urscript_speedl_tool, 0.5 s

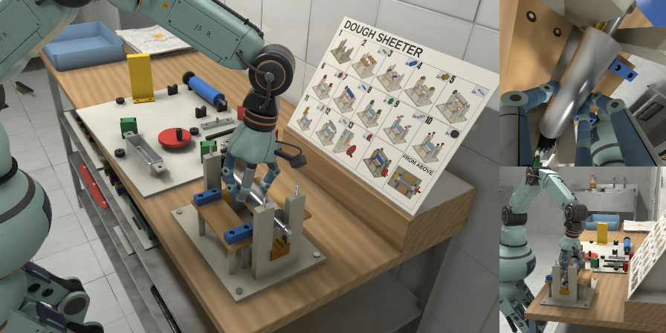R -4 530 688, -20 98 -9, -83 -21 -51, 25, tips 0 -47 146, 6 5 146, -4 5 147. Base. Camera 660, 1 56 83, 100 -2 0

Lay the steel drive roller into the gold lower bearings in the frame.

speedl(in_tool([0.001, -0.003, 0.014, 0.00, 0.00, 0.00]), a=5)
rq_move(186)
set_thumb([0.000, 0.000, 0.000])
set_index([0.000, 0.000, 0.000])
set_middle([0.000, 0.000, 0.000])
set_base([0.000, 0.000, 0.000])
